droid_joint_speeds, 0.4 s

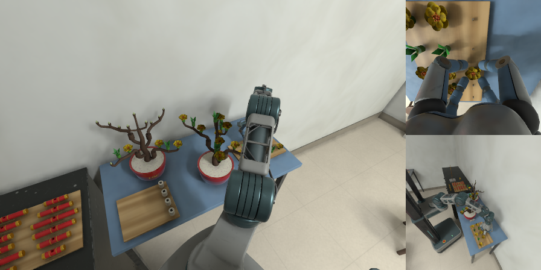R joints 77 -16 62 58 0 60 1, 346 -612 41, 0 0 -100, 46 -89 0, 39, tips 0 -29 158, 29 0 157, 0 29 157, -29 0 158. Torso joints 594. Base. Head -45 44. Camera -2 105 790, 51 -51 -69, -71 -71 0

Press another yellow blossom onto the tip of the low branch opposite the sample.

[0.00, 0.00, 0.00, 0.00, 0.00, 0.00, 0.00, 0.91, 0.000, 0.019, -0.006, -0.027, 0.000, -0.009, 0.000, -0.027, -0.009, 0.027, 0.000, -0.009, 0.000, 0.000, 0.000, 0.000, 0.00, 0.00]
